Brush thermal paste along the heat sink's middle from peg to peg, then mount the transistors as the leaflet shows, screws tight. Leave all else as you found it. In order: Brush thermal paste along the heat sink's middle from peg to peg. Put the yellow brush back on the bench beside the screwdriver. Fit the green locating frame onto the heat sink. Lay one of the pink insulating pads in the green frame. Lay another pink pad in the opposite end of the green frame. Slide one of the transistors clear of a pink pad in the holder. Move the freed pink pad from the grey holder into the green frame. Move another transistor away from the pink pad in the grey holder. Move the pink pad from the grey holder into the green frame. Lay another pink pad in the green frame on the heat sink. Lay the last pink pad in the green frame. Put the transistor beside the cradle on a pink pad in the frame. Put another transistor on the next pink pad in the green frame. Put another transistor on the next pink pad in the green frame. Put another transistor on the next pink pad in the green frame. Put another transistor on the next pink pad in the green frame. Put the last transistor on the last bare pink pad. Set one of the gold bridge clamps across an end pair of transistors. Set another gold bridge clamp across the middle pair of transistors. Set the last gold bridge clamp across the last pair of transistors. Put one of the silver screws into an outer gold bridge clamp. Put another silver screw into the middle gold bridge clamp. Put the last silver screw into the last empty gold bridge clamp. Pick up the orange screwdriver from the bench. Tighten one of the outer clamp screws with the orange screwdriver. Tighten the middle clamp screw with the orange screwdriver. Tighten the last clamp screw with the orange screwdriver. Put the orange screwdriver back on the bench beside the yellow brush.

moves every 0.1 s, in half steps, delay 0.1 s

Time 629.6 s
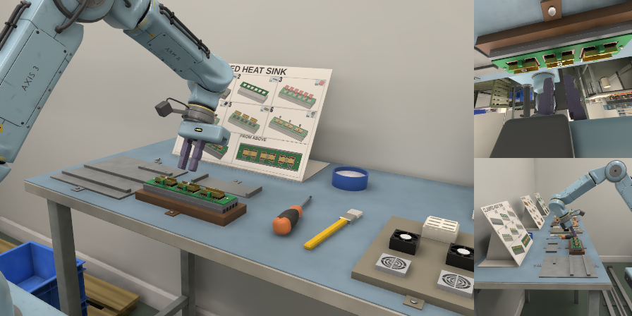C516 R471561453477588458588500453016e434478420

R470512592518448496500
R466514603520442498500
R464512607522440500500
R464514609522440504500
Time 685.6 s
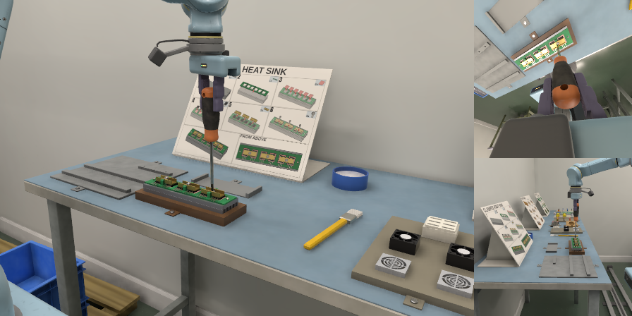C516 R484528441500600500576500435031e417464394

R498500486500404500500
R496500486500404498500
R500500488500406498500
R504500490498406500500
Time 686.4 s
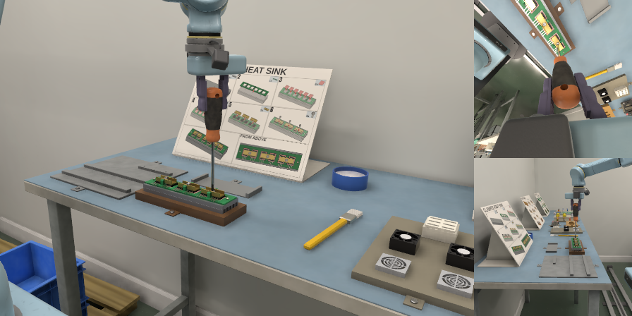C516 R485528436500600500574500567031e418464391

R512498492500402500500
R510502498498420500500
R506510502498460500500
R500510498500508500500
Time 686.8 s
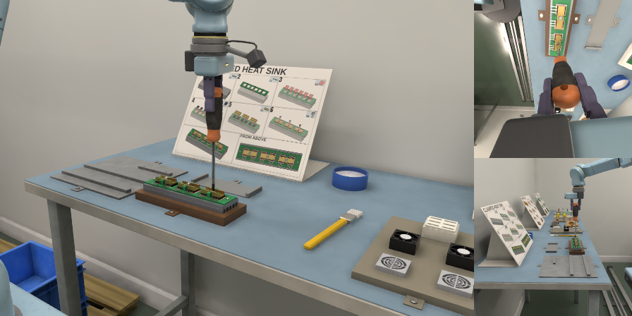C516 R487528435500600500521500598031e420465390

R492510500500556500500
R488510504498588500500
R486508508498598500500
R490508506500598502500
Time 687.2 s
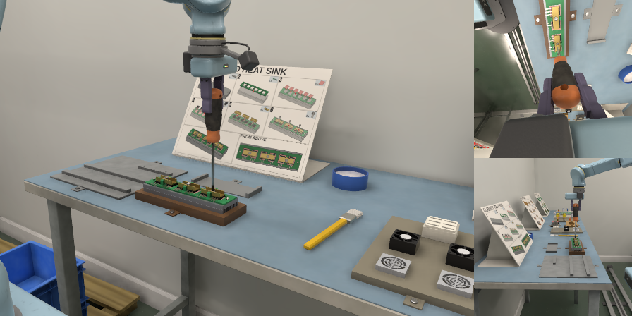C516 R485529435500600500561499579031e417464390

R492508510500596502500
R492508512500598502500
R494508512500598502500
R498508514500596502500
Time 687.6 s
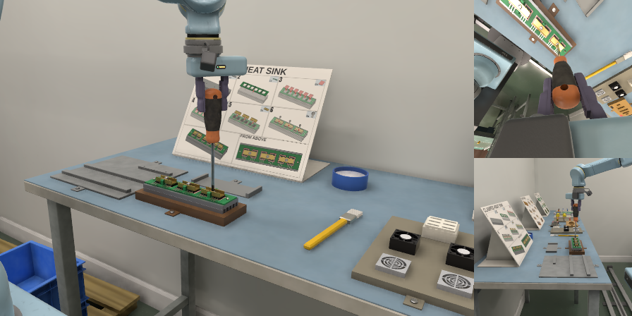C516 R483529437501600501598499519031e416464392

R500508514500596502500
R502508516500598502500
R504508512502600502500
R508508512502600502500
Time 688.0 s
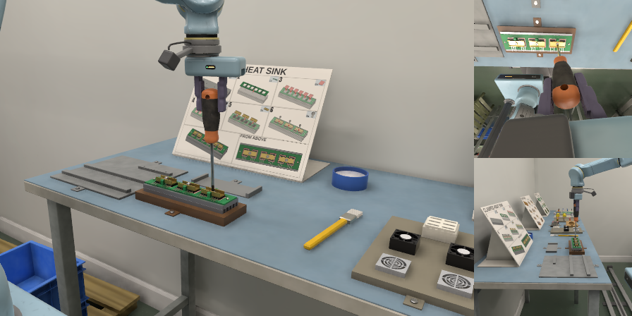C516 R483529440501600500586499450031e417464394

R510508510502600502500
R512508510502600502500
R514508506502604502500
R516508504502604502500
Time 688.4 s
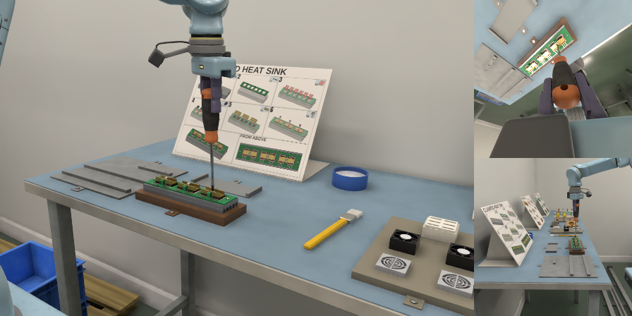C516 R485529442501600500529499404031e419465396

R516508502502604502500
R514508498502604500500
R514508496502606500500
R514508494502606500500
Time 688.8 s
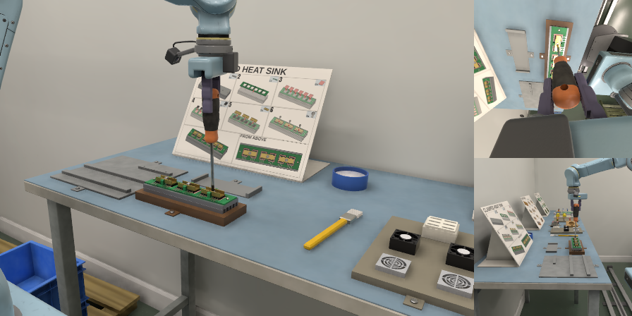C516 R488529442500600500454500411031e420466399

R512508494500606500500
R510508492500604500500
R508508486502606500500e500498496
R504508486502606498500
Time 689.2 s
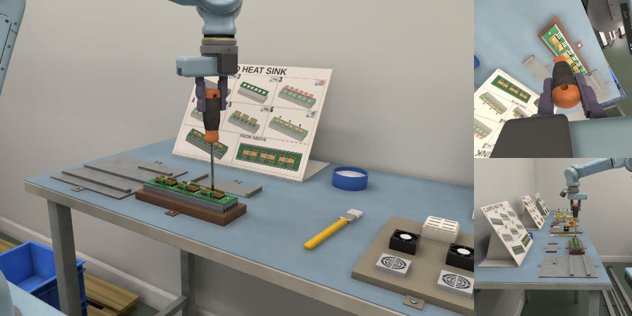C516 R491529440499600499405499469031e421466400

R500508488500606498500
R500508488500594500500
R500508490502554500500
hold
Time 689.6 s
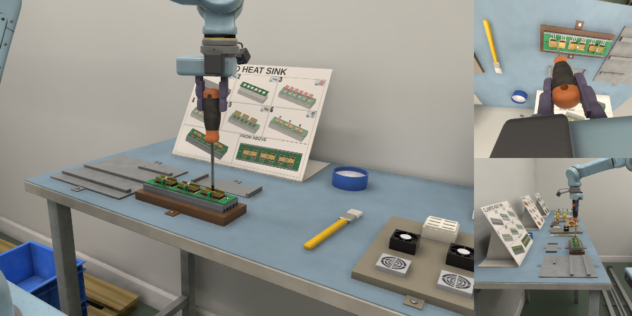C516 R491529437499600500407499537031e419466399

hold
R498500504498502498500
R498492506498496498500
R502492506500460500500
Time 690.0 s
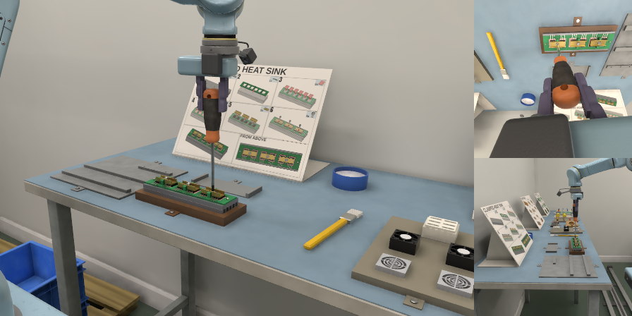C516 R491529438500600500408500539031e419466399

R502496510500420500500
R502500512500402500500
R498500514500398500500
R494502514498398500500
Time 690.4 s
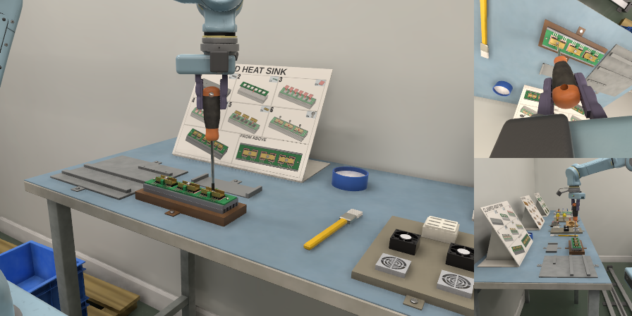C516 R491528440500600500402500482031e420466399

R488502512498396498500
R490500506500398500500
R488500506500398500500
R488500504500398500500
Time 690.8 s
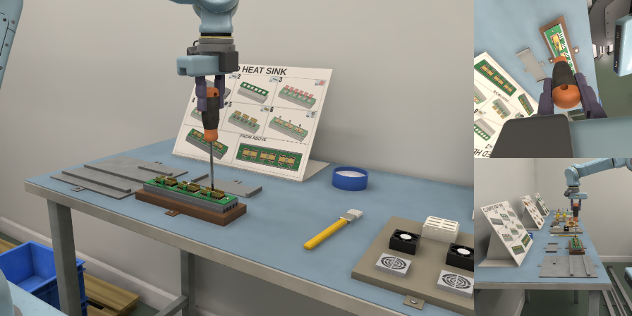C516 R489528442500600500443500418031e420466398

R486500504498398500500
R488500498500396500500
R488500496500400500500
R486500492500400498500
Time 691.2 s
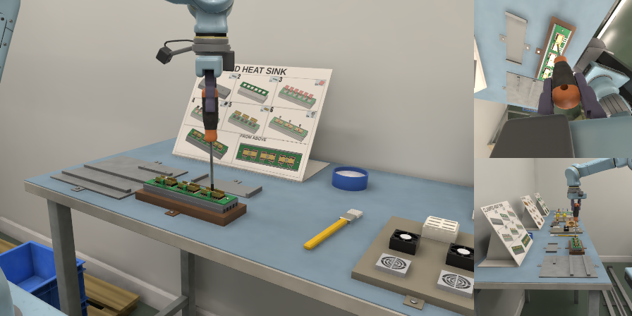C516 R486528442500600500517500402031e419465396

R488500494498402498500
R492500492498402500500
R494500486500400500500
R496500488500402500500e496498484
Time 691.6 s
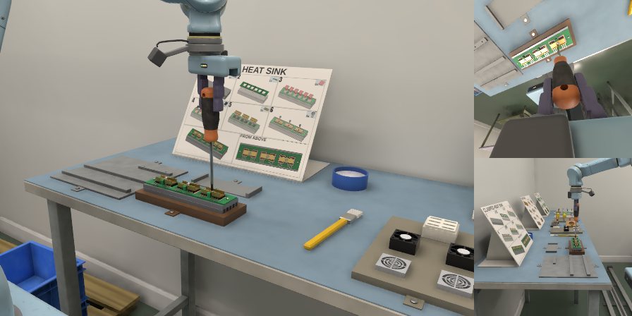C516 R484529441500600500580500440031e417464394

R498498486500404500500e500498486
R502502488500406500500e500498490
R500500488500406498500e498498492
R502500490498406498500
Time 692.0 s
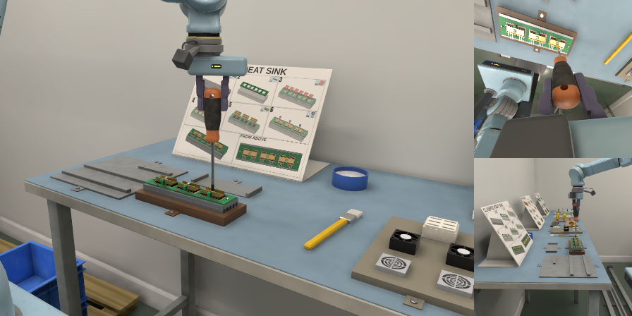C516 R483529438500600500600500508031e417464392

R506498490498404500500
R510500490500406500500
R512500492500406500500
R512500492500404500500
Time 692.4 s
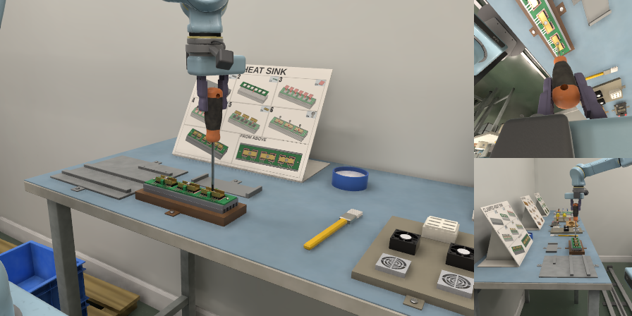C516 R485528436500600500570500572031e418464391

R512500496500406500500
R510506498500436500500
R504510500
R494510498500528498500
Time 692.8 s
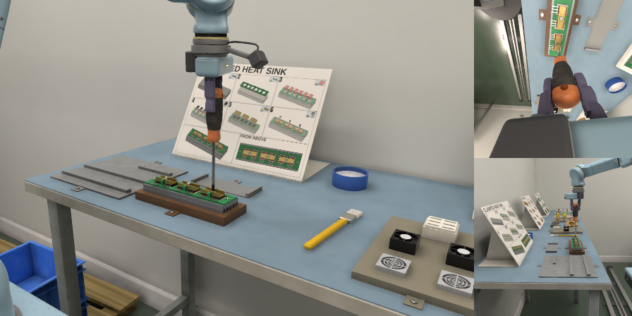C516 R487529435499600501521500598031e420464390

R486510504498574498500
R486510506498596500500
R490508506500598502500
R492508508500596502500
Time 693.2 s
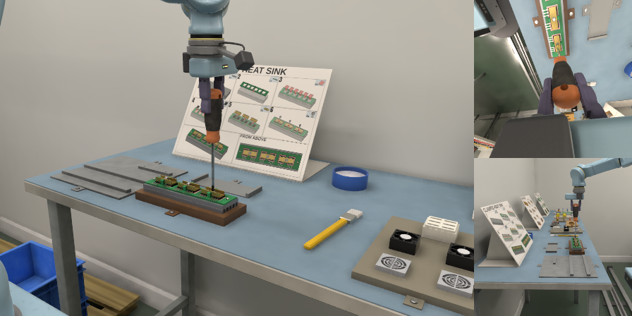C516 R485529436501600500567499574031e417464391

R492508510500598502500
R494508512500596502500
R496508514500596502500
R498508514500596502500
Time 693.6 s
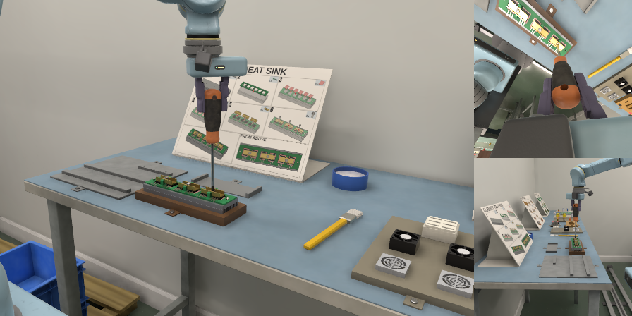C516 R483529438501600500599499512031e416464393

R500508512502598502500
R504508512502598502500
R506508516500600502500
R508508514500600502500
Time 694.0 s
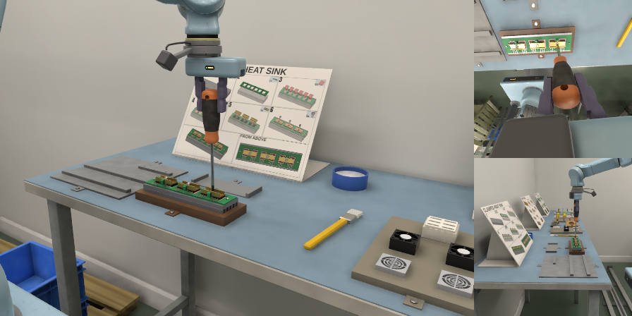C516 R484529440501600500582499443031e417464395

R512508510502602502500
R514508508502602502500
R512508506502602500500
R514508504502604500500e510504504
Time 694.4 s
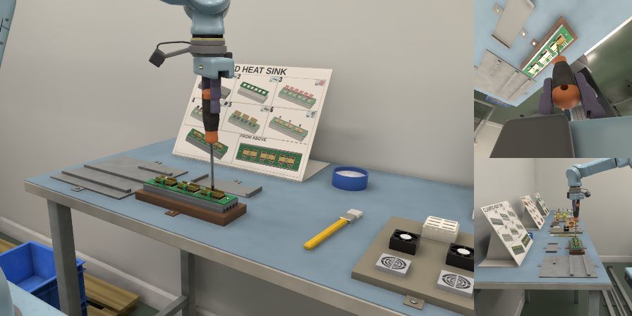C516 R486529442500600499521499402031e419465397

R516508502502606500500
R518508498502606502500
R514508494502604500500
R510508492502604498500
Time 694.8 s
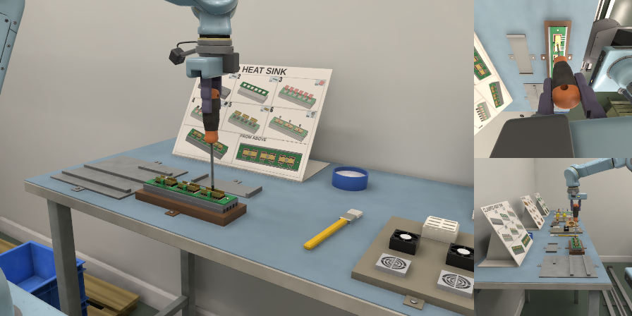C516 R489529442499600499446499416031e421466399

R508508490502606498500
R510508488502606500500
R508508486502606500500
R504508488500604500500
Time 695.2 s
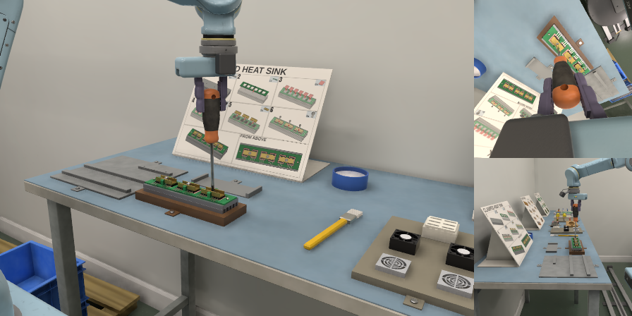C516 R491529440499600500402499478031e420466400

R502508486500604500500
R500508490500578500500
R498508494500536498500
hold
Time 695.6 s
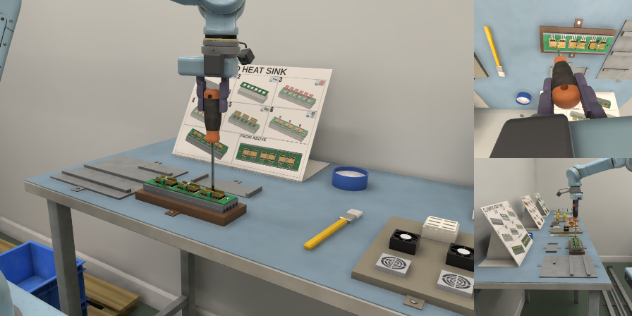C516 R491529437499600501408499540031e419466400

hold
R500506502
R502500504498502500500
R502492506498496500500
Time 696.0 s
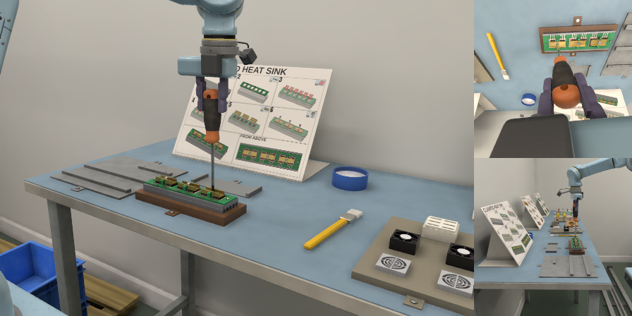C516 R491529438499600500409499541031e419466400

R500492506500460498500
R500494510502418498500
R500500514500400500500
R498502514498398500500
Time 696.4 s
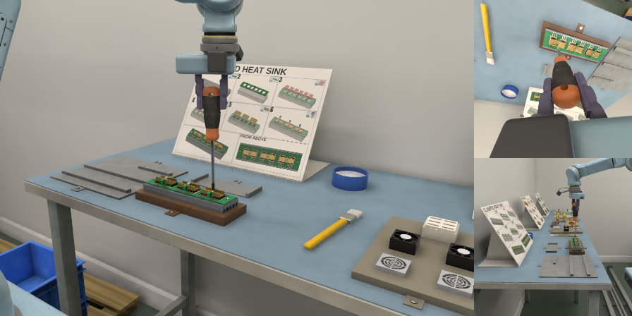C516 R491528440500600500400500492031e420466400

R490502512498398498500
R492502510500396500500
R490500506500398500500
R490500506500398500500e502498488
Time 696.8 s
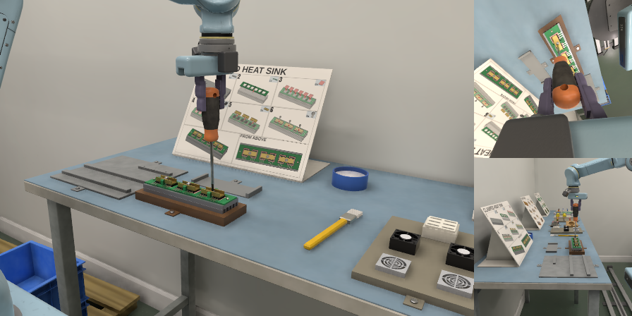C516 R489529442500600500435500424031e420466399

R486500506498398500500e500498486
R488500502498400500500
R484500498500398498500
R484500496500398498500
